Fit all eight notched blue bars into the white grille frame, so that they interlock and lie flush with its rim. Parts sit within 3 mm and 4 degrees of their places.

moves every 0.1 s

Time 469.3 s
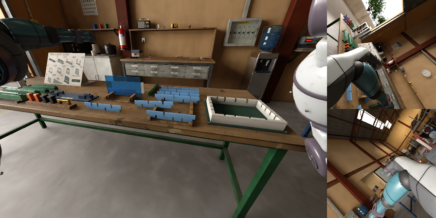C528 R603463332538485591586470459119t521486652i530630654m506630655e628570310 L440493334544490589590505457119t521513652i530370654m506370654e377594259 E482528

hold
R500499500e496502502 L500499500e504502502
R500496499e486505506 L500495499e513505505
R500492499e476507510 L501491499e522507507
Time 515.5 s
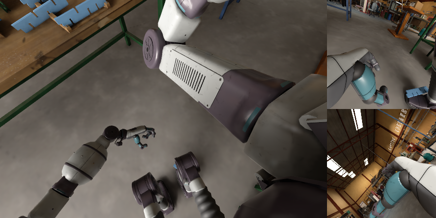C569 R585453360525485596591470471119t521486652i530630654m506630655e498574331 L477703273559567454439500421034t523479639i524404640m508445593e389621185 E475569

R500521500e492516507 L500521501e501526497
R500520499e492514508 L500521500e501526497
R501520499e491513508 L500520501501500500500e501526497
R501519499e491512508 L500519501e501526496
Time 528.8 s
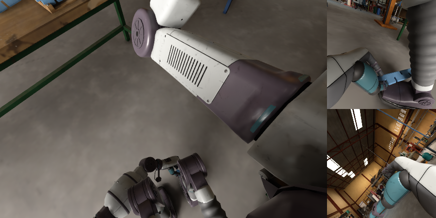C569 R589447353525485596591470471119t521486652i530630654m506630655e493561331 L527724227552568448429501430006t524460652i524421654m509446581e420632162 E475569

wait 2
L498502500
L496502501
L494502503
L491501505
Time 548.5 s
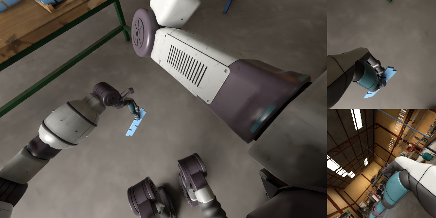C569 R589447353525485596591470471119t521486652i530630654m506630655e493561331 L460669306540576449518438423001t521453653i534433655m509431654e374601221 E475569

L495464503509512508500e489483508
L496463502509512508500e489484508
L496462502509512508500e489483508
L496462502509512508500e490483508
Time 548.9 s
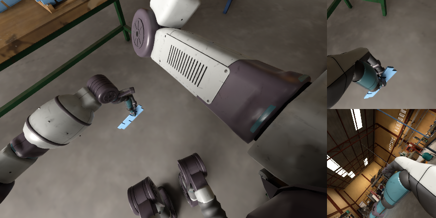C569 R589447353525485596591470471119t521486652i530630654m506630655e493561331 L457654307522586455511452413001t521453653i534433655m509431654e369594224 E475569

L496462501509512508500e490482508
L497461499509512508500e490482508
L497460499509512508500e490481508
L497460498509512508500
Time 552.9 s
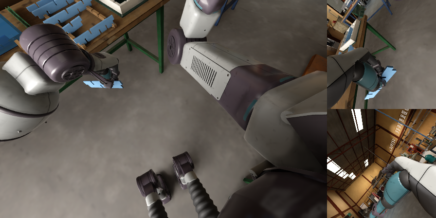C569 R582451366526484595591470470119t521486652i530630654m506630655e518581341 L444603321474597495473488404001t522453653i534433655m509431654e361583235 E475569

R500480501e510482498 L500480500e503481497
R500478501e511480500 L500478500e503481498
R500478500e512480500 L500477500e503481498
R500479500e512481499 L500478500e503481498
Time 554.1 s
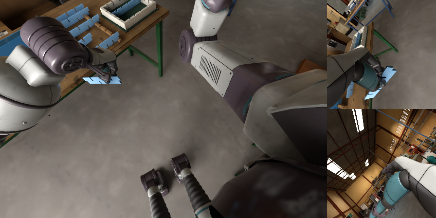C569 R580451372526484595591470471119t521486652i530630654m506630655e530583346 L441604326474597495473488404001t522453653i534433655m509431654e361585238 E475569

R501479500e514479499 L500477501e503480498
R501478499e516479499 L500478500e503480497
R500478500e517478499 L500478500e503480497
R500478500e517478499 L500478500e503480497
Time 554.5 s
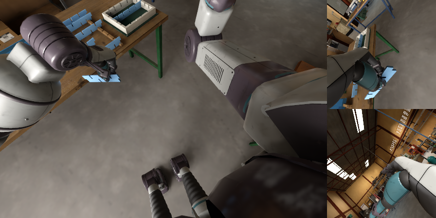C569 R578452375526484595591470470119t521486652i530630654m506630655e535585348 L440604329474597496473489404001t522453653i534433655m509431654e361588240 E475569

R500480500e512480496 L500480500e504481496
R500481500e506481494 L500481500e504481495
R499483501e503484491 L500483500e504481494
R499487501499500500500e503487490 L500487499e505483493
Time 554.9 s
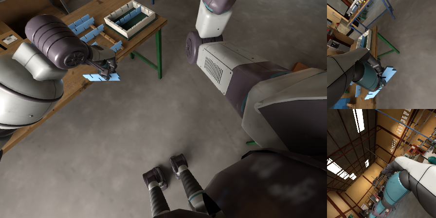C569 R577454378526484595591470471119t521486652i530630654m506630655e537588349 L438607332474597495473488404001t522453653i534433655m509431654e362590241 E475569

R500491501e502491492 L500491499e505490494
R500496502e501496495 L501495499e505498496
R499500502 L501499500499500500500e503504499
R499499501 L500499501
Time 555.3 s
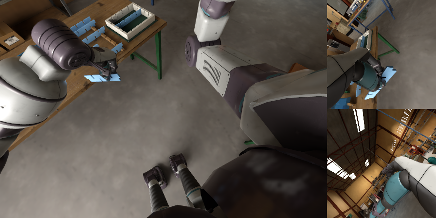C569 R576457381526485595591470471119t521486652i530630654m506630655e537590348 L438609333475597495474488404001t522453653i534433655m509431654e363592241 E475569

L500499500500500500500
hold
hold
E503499
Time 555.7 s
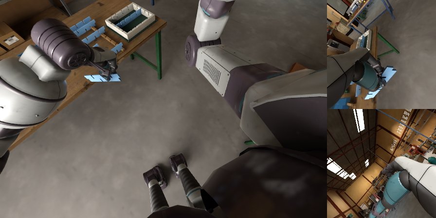C569 R576457381526485595591470471119t521486652i530630654m506630655e536589348 L438609333475597495473488404001t522453653i534433655m509431654e363592241 E475569

E520495
E550486
E585476
E615468
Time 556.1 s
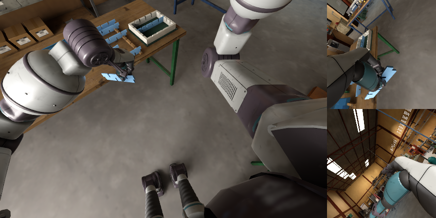C565 R605458360545485588583470452119t521486652i530630654m506630655e559590336 L460610343474597500454488412001t522453653i534433655m509431654e367593268 E487565

E632463
E632463
E616468
E584476
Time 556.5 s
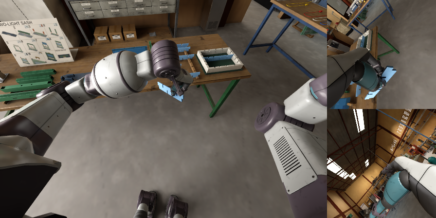C557 R654460287583485553547470417119t521486652i530630654m506630655e603593289 L520613345478597513416488447001t522453653i534433655m509431654e402596327 E517557

hold
hold
hold
hold
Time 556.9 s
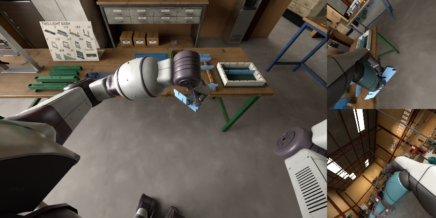C555 R659461268589485543537470412119t521486652i530630654m506630655e609593276 L533613341480597516410488457001t522453653i534433655m509431654e414596337 E524555

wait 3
B502500500
B508499500
B517498500
B527497500
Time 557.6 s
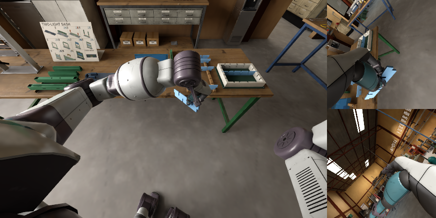C555 R659461267589484543537470412119t521486652i530630654m506630655e610594277 L533613341480597516410488457001t522453653i534433655m509431654e415597338 E524555

B537496500
B546495501
B554494501
B560494501
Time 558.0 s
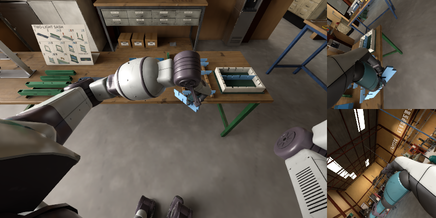C555 R659461268589485543537470412119t521486652i530630654m506630655e609593277 L533613341480597516410488457001t522453653i534433655m509431654e414596337 E524555

B565493500
B569493500
L501500501 B572492501
B573492501
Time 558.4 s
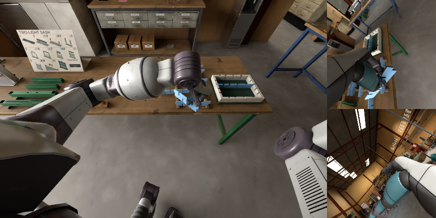C555 R659461268589485543537470412119t521486652i530630654m506630655e611593280 L533613341480597516410488457001t522453653i534433655m509431654e416596341 E524555

B572492501
B570493500
B567493501
B563494501
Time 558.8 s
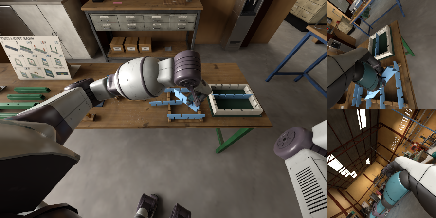C555 R659461268589485543537470412119t521486652i530630654m506630655e609593276 L533613341479597516410488457001t522453653i534433655m509431654e414596337 E524555

B557494501
B550495500
B541495500
B532496500
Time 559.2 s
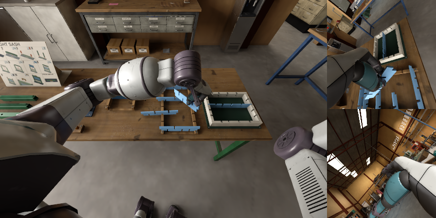C555 R659461268589485543537470412119t521486652i530630654m506630655e608593275 L533613341479597515410488457001t522453653i534433655m509431654e414596336 E524555

B523498500
B513499500
hold
hold
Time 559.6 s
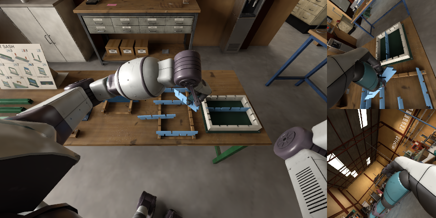C555 R659461268589485543537470412119t521486652i530630654m506630655e609593275 L533613341479597515410488457001t522453653i534433655m509431654e414596336 E524555

hold
hold
hold
hold
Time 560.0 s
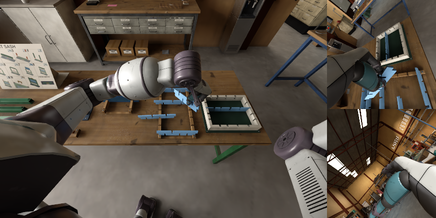C555 R659461268589485543537470412119t521486652i530630654m506630655e609593276 L533613341480597516410488457001t522453653i534433655m509431654e414596337 E524555

hold
hold
hold
hold
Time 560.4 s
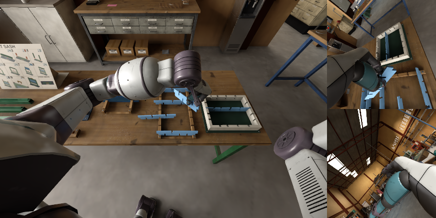C555 R659461268589485543537470412119t521486652i530630654m506630655e609593276 L533613341480597516410488457001t522453653i534433655m509431654e414596337 E524555

L510500500502501500500
L522500500503503500500
L535501500505505499500
L543503500507507499500
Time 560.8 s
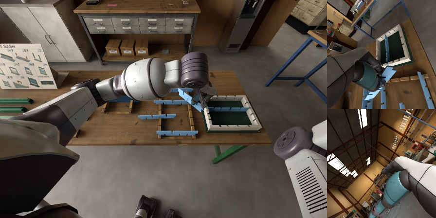C555 R659461268589485543537470412119t521486652i530630654m506630655e609593276 L541613341481596520409490460001t522453653i534433655m509431654e422597338 E524555

L548505500509508499500
L550506500509508499500
L549509500509509498500e537501503
L548511500510510498500e533501501
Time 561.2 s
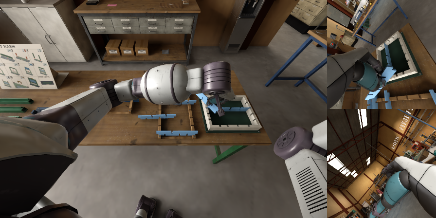C555 R659461268589485543537470412119t521486652i530630654m506630655e609593276 L558615342484594531405494468001t522453653i534433655m509431654e438599340 E524555

L547515499511511498500e529503499
L546519499511511498500e527505497
L542524499512512497500e521507495
L537528499512512497500e515508494
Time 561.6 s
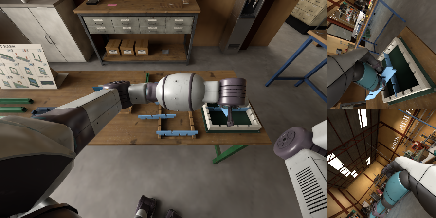C555 R659461268589485543537470412119t521486652i530630654m506630655e609593276 L580623342492587548401500484001t522453653i534433655m509431654e450600339 E524555

L530533498510510498500e510511492
L523535499508508498500e506512491
L514533499e502513491
L506527500e498511492
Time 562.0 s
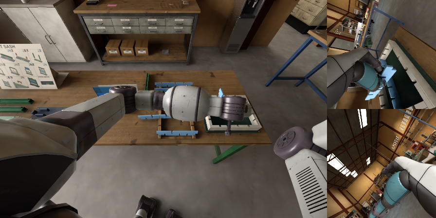C555 R659461268589485543537470412119t521486652i530630654m506630655e609593276 L591636342499581558400503495001t522453653i534433655m509431654e454605336 E524555

L502516500
hold
hold
hold
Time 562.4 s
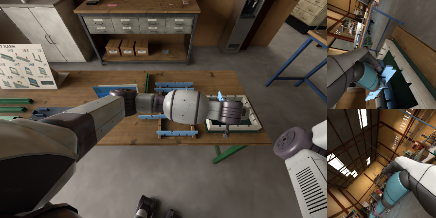C555 R659461268589485543537470412119t521486652i530630654m506630655e609593276 L591641342500581558400503495001t522453653i534433655m509431654e454607334 E524555

hold
L499502501501501499500
L499504501502502499500
L499506501502502499500
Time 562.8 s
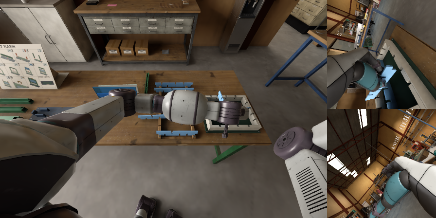C555 R659461268589485543537470412119t521486652i530630654m506630655e609593276 L591641342501581559400504497001t522453653i534433655m509431654e453607334 E524555

L500506500t502483494i498509496m500508496
L500506500
L500506500
L500505500
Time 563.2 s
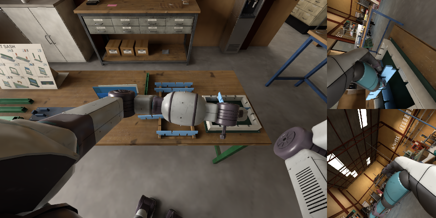C555 R659461268589485543537470412119t521486652i530630654m506630655e609593276 L591644343502580560400505498001t522453653i534433655m509431654e452608334 E524555

L500506500
L500505500
L500506499500501500500
L500506499
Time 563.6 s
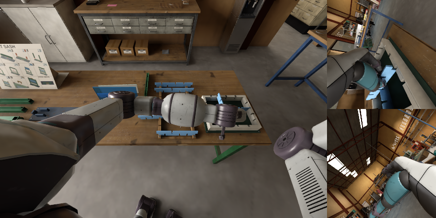C555 R659461268589485543537470412119t521486652i530630654m506630655e609593276 L591646343502580560400505498001t522453653i534433655m509431654e452609333 E524555

L500506500
L500506500
L500505500
L500506499
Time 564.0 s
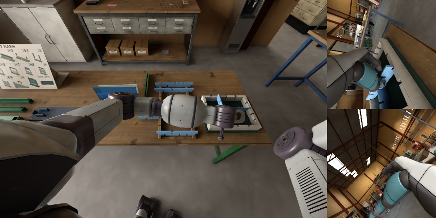C555 R659461268589485543537470412119t521486652i530630654m506630655e609593276 L591649343503580560400505498001t522453653i534433655m509431654e451610332 E524555

L500505500
L500506500
L500505500
L500505500
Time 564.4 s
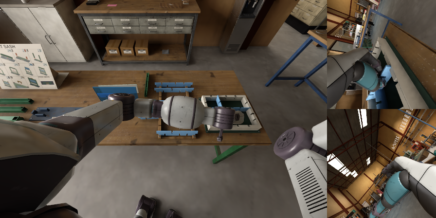C555 R659461268589485543537470412119t521486652i530630654m506630655e609593276 L591652343503580559400505498001t522453653i534433655m509431654e451611331 E524555

L500505500
L500506500
L500506500e500500500
Le500499501
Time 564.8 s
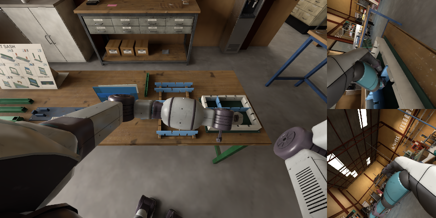C555 R659461268589485543537470412119t521486652i530630654m506630655e609593276 L591654343503580560400505498001t522453653i534433655m509431654e451612331 E524555

hold
hold
Lt502490497i499505498m499504498
L500499500t500499500i500501500m500501500
L500498500t500501500i500499500m500499500
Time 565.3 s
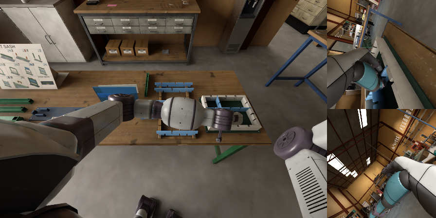C555 R659461268589485543537470412119t521486652i530630654m506630655e609593276 L591654343503580560400505498003t522454654i534432655m509431655e451611331 E524555

L500496500
L500489500t500500499i500499499m500499499
L499480501t500501500i500499500m500499500
L495471505500503500500t500504500i500495500m500496500
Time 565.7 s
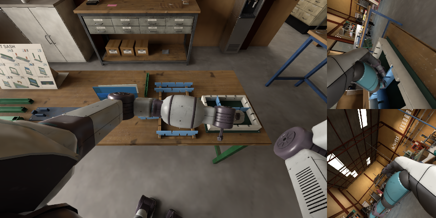C555 R659461268589485543537470412119t521486652i530630654m506630655e609593276 L591650343503580560400505498005t522455653i534430654m509430654e451610332 E524555

L489469510500506500500t500508500i499491500m500492500e484477519
L479476520500512501500i499491500m500492500
L470487528500516501500
L465495532500519501500i500498500
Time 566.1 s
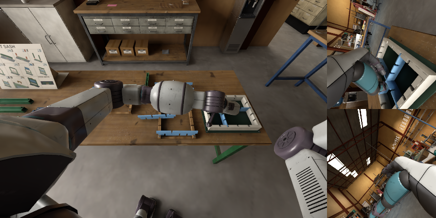C555 R659461267589485543537470412119t521486652i530630654m506630655e609593276 L582639351513580559401504517022t522463653i533421655m510421654e439599340 E524555

L464499532499519501500
L465500532499519501500e454454517
L466501532499519500500e459449516
L468501531499518500500
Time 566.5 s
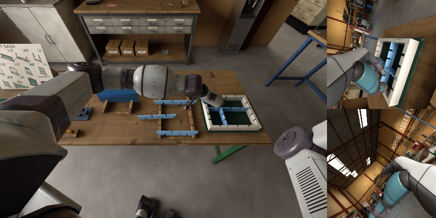C555 R659461268589485543537470412119t521486652i530630654m506630655e609593276 L569639363528579554410503543022t522463653i533421655m510421654e421582346 E524555

L470501530499517500500
L472500528499516501500e481458509
L474500527500514501500e483475503
L475501524500514500500e484491498
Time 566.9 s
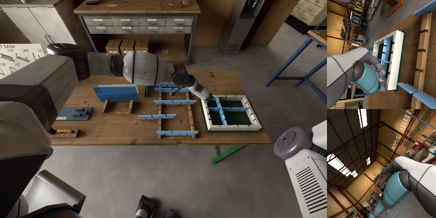C555 R659461268589485543537470412119t521486652i530630654m506630655e609593276 L559639374539579548421502561022t522463653i533421655m510421654e412566350 E524555

L474501525500515500500e484509492
L473500528500516500500e486521489
L470501530500517501500
L469501531500519500500
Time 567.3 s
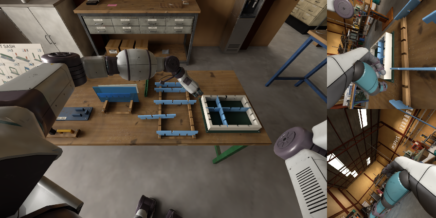C555 R659461268589485543537470412119t521486652i530630654m506630655e609593276 L547639385548579538437501578022t522463653i533421655m510421654e406572346 E524555

L469499533500519500500
L469501533500519500500e508503501
L469501533501519501500e513499505
L469500533501519501500e517497507
